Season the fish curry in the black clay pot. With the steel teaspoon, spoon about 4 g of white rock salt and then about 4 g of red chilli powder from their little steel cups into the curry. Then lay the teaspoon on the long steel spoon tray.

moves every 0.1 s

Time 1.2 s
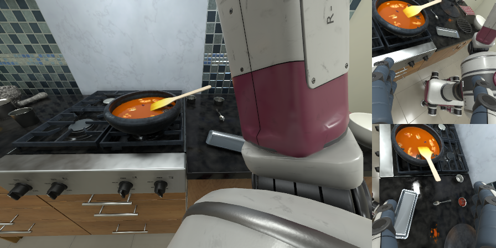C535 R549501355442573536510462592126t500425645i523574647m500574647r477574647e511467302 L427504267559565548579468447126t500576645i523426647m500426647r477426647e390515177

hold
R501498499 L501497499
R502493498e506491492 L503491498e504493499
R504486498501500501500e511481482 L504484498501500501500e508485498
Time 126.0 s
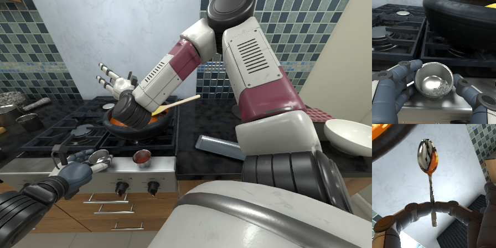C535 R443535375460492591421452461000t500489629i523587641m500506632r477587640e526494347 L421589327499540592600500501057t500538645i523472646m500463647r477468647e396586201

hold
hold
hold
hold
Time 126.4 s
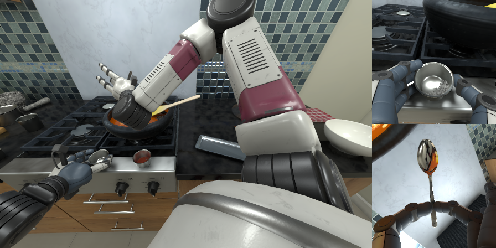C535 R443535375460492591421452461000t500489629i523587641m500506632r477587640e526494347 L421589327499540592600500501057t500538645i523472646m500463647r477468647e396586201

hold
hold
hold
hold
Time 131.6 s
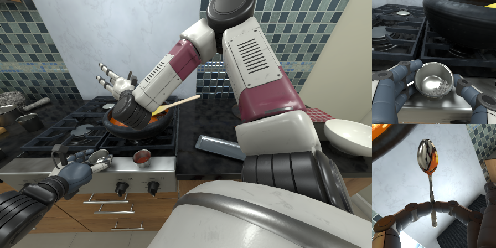C535 R443535375460492591421452461000t500489629i523587641m500506632r477587640e526494347 L421589327499540592600500501057t500538645i523472646m500463647r477468647e396586201

hold
hold
hold
hold
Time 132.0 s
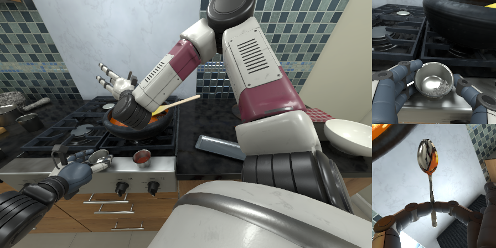C535 R443535375460492591421452461000t500489629i523587641m500506632r477587640e526494347 L421589327499540592600500501057t500538645i523472646m500463647r477468647e396586201

hold
hold
hold
hold
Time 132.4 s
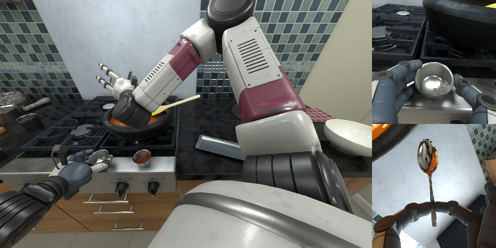C535 R443535375460492591421452461000t500489629i523587641m500507632r477587640e526494347 L421589327499540592600500501057t500538645i523472646m500463647r477468647e396586201

hold
R500500499499501500500 Lt500495500m500506499r500502500
R500499497496502501500 Lt500499500m500501500r500501500
R500499493492503502500e501501501 Lt500501500i500498500m500499500r500499500
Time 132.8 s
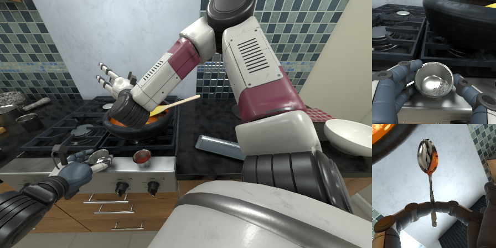C535 R443535374462495592421450465000t500489629i523587641m500506632r477587640e526494347 L421589327499540592600500501059t500539645i523472646m500463647r477467647e396586201

R501498491489505504500 Lt500502500i500497500m500497500r500497500
R501497489486506505500 Lt500504500i500495500m500496500r500496500
R500496488484506505500 Lt500507500i500489500m500493500r500491500
R500496487483507505500 Lt500514500i500480501m500487500r500484500
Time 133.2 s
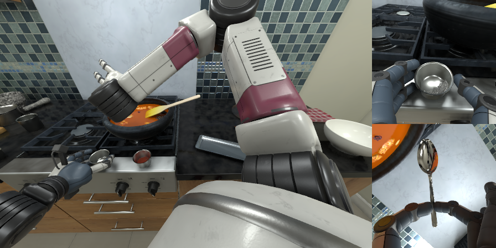C535 R443535370470513594423439483000t500489629i523587641m500506632r477587640e526493346 L421589327499540592600500501069t500544646i523464646m500457647r477461647e396586201

R501497488482507505500 Lt500510500m500490500
R501497488482507505500 L500497498i500488500
R501496488483507506500 L500493495t500502499m500498499
R501496488483507506500 L500487491
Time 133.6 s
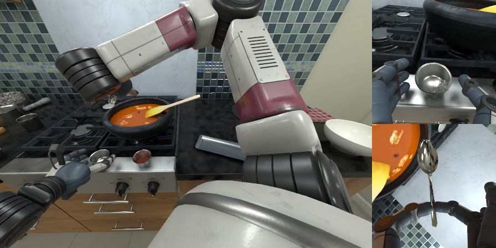C535 R444534364478535591427432508000t500489629i523587641m500506632r477587640e526492345 L421587326499540592600500501085t500552645i523449647m500449647r477450647e395585201

R501497489482507505500e501502502 L501482487
R501497489482507505500 L504479486
R501497489482508506500 L509479486
R501497489483508506500 L518483488e499498503
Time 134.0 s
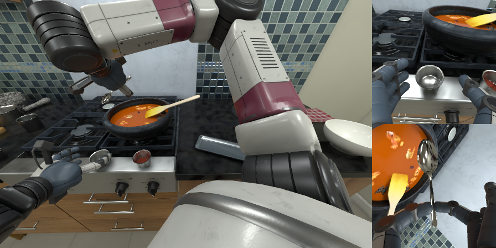C535 R444533359484556581435432534000t500489629i523587641m500506632r477587640e526492346 L424579320498540592600500502086t500552645i523449647m500449647r477449647e392581198

R501497489483507505500 L527488491e504504510
R501497489483506505500 L537494495e508507517
R501497489483506505500 L543497497e512508523
R501498490485506505500 L546499497e515510526
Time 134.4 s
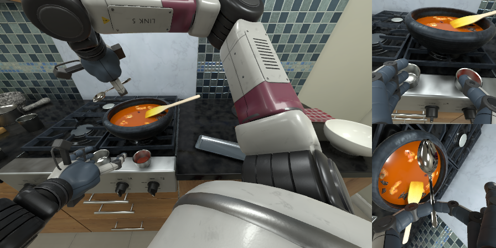C535 R445532354486574566445439556000t500489629i523587641m500506632r477587640e526492346 L440576317498540592600500502086t500552645i523449647m500449646r477449647e395584205

R501498492487506504500 L546499497e516509528
R501498494490504503500 L543499498e517508527
R501499496494502502500 L537499498e516506524
L527500498e512504518
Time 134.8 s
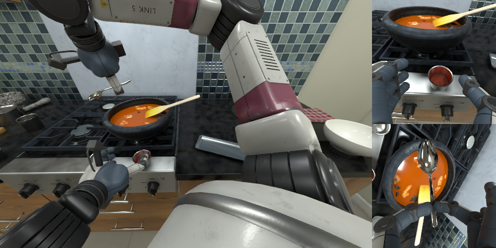C535 R445532352486581557450444566000t500489629i523587641m500506632r477587640e527493347 L457576316498540592600500502086t500552645i523449647m500449646r477449647e402587216

L516500499e508503511
R499500500500500500500 L507500500
hold
hold
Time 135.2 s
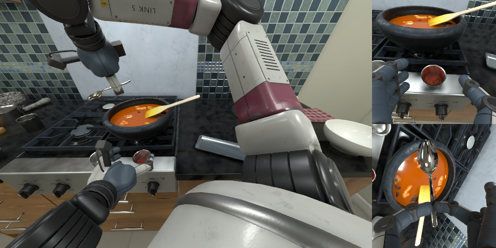C535 R445532352486581557450445567000t500489629i523587641m500506632r477587640e527493347 L460576316499540592600500502086t500552645i523449647m500449646r477449647e404588219

hold
hold
hold
hold
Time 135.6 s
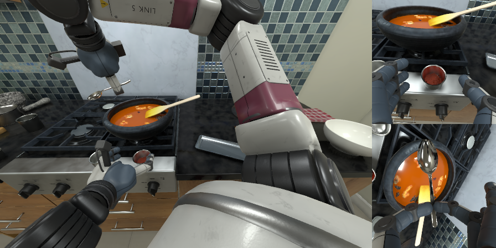C535 R445532352486581557450444567000t500489629i523587641m500506632r477587640e527493347 L460576316499540592600500501086t500552645i523449647m500449646r477449647e404588219

hold
hold
hold
hold
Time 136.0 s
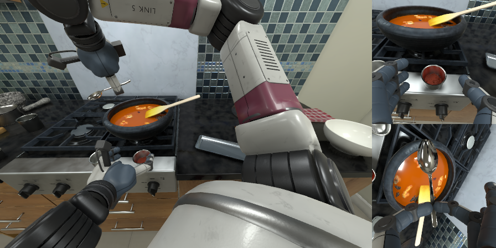C535 R445532352486581557450444567000t500489629i523587641m500506632r477587640e527493347 L460576316499540592600500501086t500552645i523449647m500449646r477449647e404588219

hold
hold
hold
hold
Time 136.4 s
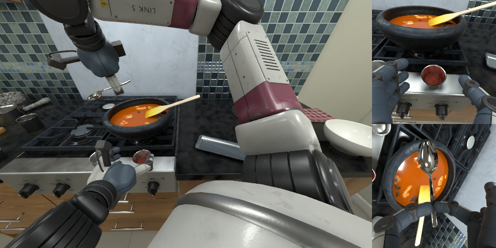C535 R445532352486581557450444567000t500489629i523587641m500506632r477587640e527493347 L460576316499540592600500501086t500552645i523449647m500449646r477449647e404588219

hold
hold
hold
L500502502
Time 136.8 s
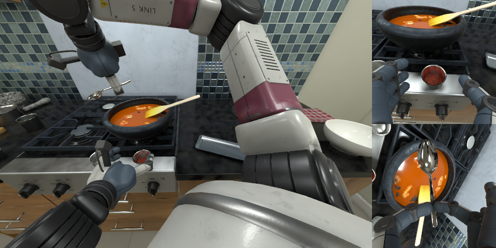C535 R445532352486581557450444567000t500489629i523587641m500506632r477587640e527493347 L460576316499540592600500501086t500552645i523449647m500449646r477449647e404588219

L500505505
L500509511
L500512515
L500515516
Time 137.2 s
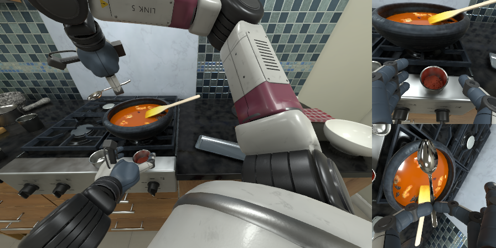C535 R445532352486581557450444567000t500489629i523587641m500506632r477587640e527493347 L460580321498540592600500502086t500552645i523449647m500449646r477449647e406589220

L500516515
L500515512
L500515509e506508499
L500513506e505508498
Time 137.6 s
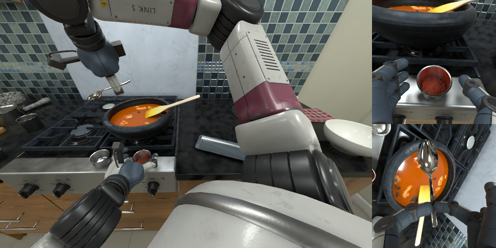C535 R445532352486581557450444567000t500489629i523587641m500506632r477587640e527493347 L460587326499540592600500501086t500552645i523449647m500449646r477449647e408592220

L500511504e503506498
L500508503e502504499
L499505502
hold
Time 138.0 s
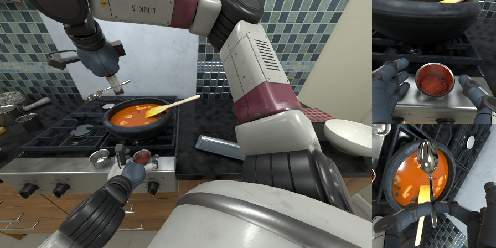C535 R445532352486581557450444567000t500489629i523587641m500506632r477587640e527493347 L460590327499540592600500501086t500552645i523449647m500449646r477449647e409593220

L500501500
hold
hold
hold
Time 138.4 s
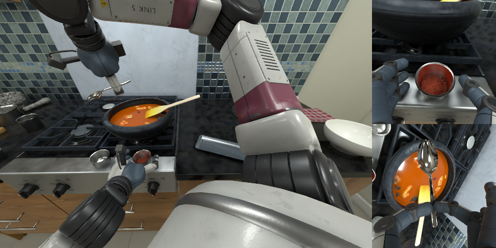C535 R445532352486581557450444567000t500489629i523587641m500506632r477587640e527493347 L460590327499540592600500501086t500552645i523449647m500449646r477449647e409593219

hold
hold
hold
hold
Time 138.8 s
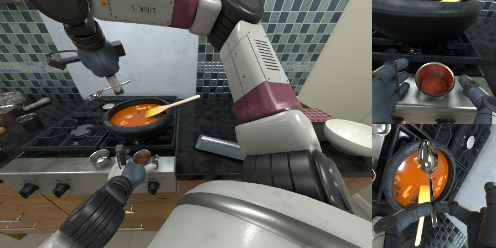C535 R445532352486581557450444567000t500489629i523587641m500506632r477587640e527493347 L460590327499540592600500501086t500552645i523449647m500449646r477449647e409593220

hold
hold
hold
hold
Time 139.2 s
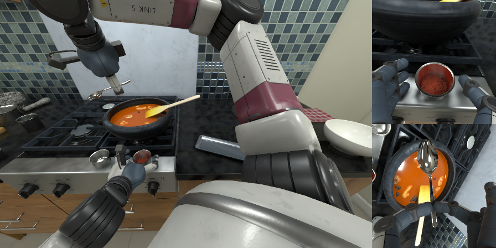C535 R445532352486581557450444567000t500489629i523587641m500506632r477587640e527493347 L460590327499540592600500501086t500552645i523449647m500449646r477449647e409593220

Lt500495500i500503500m500504500r500503500
Lt500486500i500511500m500512500r500511500
Lt500487500i500512500m500512500r500512500
Lt500491500i500512500m500512500r500512500
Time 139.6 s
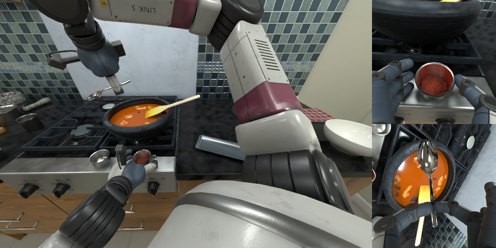C535 R445532352486581557450444567000t500489629i523587641m500506632r477587640e527493347 L460590327499540592600500501065t500542645i523459647m500459646r477459647e409593220

Li500505500m500505500r500505500
Lt500497500i500505500m500505500r500505500
Lt500498500i500501500m500501500r500501500
Lt500489498i500506499m500506499r500506499
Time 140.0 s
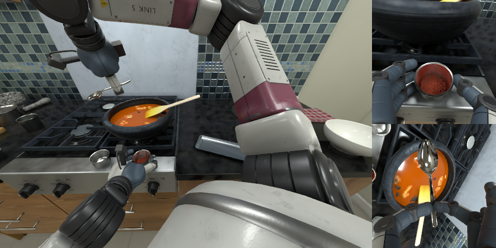C535 R445532352486581557450444567000t500489629i523587641m500506632r477587640e527493347 L460590327499540592600500501060t500540645i523464647m500462647r477464647e409593220

Lt500480495i500510498m500511498r500510498
Lt500477495i500511498m500514498r500511498
Lt500478495i500510498m500518497r500513498
Lt500482496i500505499r500512498
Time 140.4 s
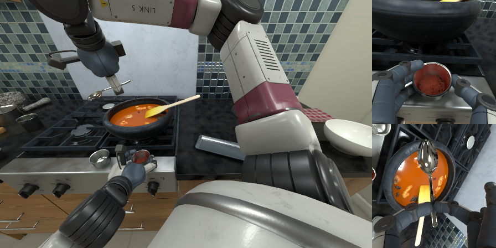C535 R445532352486581557450444567000t500489629i523587641m500506632r477587640e527493347 L460590327499540592600500501056t500535644i523475644m500461647r477466646e409593220

Lt500486498i500501501m500514499r500510499
Lt500489499i500497501m500513499r500508499
Lt500491499i500496501m500511499r500507499
Lt500492499i500496501
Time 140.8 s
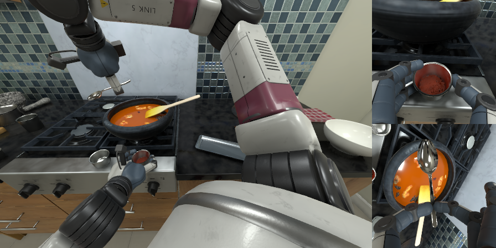C535 R445532352486581557450444567000t500489629i523587641m500506632r477587640e527493347 L460590327499540592600500501057t500536645i523473645m500461647r477466646e409593220

Lt500493499m500510499r500506499
Lm500512498
hold
Lt500492499
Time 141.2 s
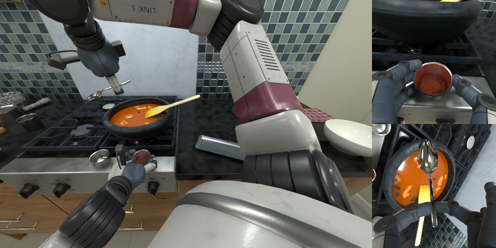C535 R445532352486581557450444567000t500489629i523587641m500506632r477587640e527493347 L460590327499540592600500501058t500537645i523472646m500462647r477467646e409593220

hold
Lt500490499m500511499
L500499500
L500497499
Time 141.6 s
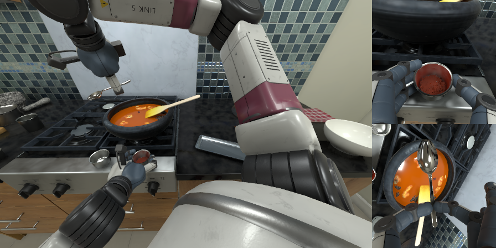C535 R445532352486581557450444567000t500489629i523587641m500506632r477587640e527493347 L460590327499540592600500501058t500537645i523472646m500462647r477467646e409593220

L500493498
L500486497
L500479497
L500476496e497489507
